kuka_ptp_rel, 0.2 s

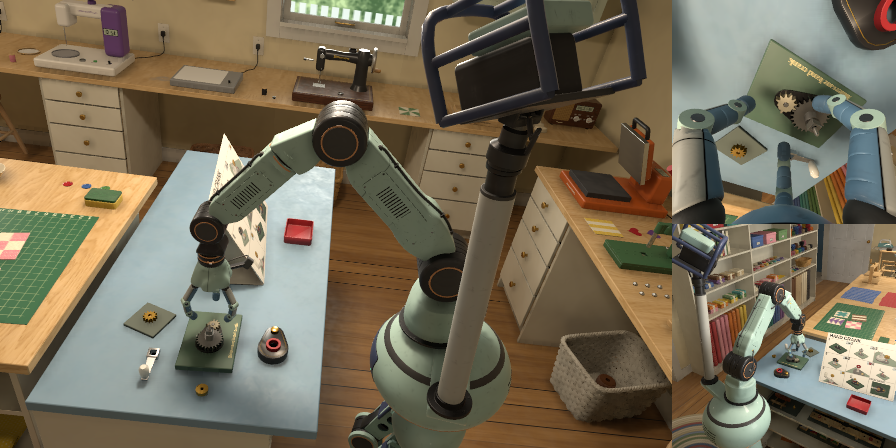R joints -11 34 102 -1 40 -94, 490 95 82, -1 0 -100, -27 96 0, 73, tips 0 -45 146, 39 22 146, -39 22 146. Torso joints 309. Base. Camera 76 924 958, 15 -82 -55, -96 -25 12

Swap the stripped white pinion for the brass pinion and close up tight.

PTP_REL {A1 0.05, A2 2.38, A3 0.06, A4 -0.07, A5 -2.44, A6 0.05}
GRIP(65.0)
SET_thumb({thumb_x 0.0, thumb_y 4.6, thumb_z 0.0})
SET_index({index_x -3.3, index_y -1.5, index_z 0.0})
SET_middle({middle_x 3.2, middle_y -1.7, middle_z 0.0})
